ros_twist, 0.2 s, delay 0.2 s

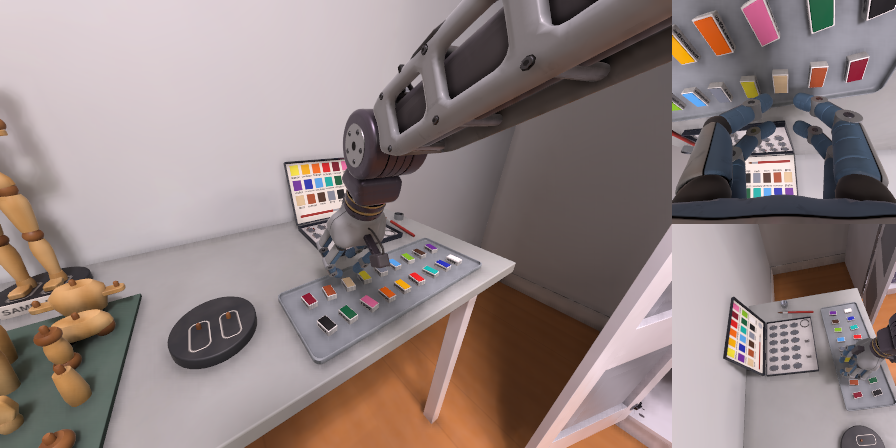R 664 321 56, 33 27 -90, -64 77 0, 22, tips 18 -20 147, 18 18 146, -18 18 146, -18 -19 146. Base. Head 18 24. Camera 300 219 303, 87 29 -40, 31 -95 0

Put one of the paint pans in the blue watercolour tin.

twist: {linear: {x: 0.004, y: -0.006, z: -0.040}, angular: {x: 0.00, y: 0.00, z: 0.00}}
gripper: {position: 0.025}
thumb: {thumb_x: 0.000, thumb_y: 0.000, thumb_z: 0.000}
index: {index_x: 0.000, index_y: 0.000, index_z: 0.000}
middle: {middle_x: 0.000, middle_y: 0.000, middle_z: 0.000}
ring: {ring_x: 0.000, ring_y: 0.000, ring_z: 0.000}
cmd_vel: {linear: {x: 0.000, y: 0.000}, angular: {z: 0.00}}
head: {pan: 0.00, tilt: 0.00}
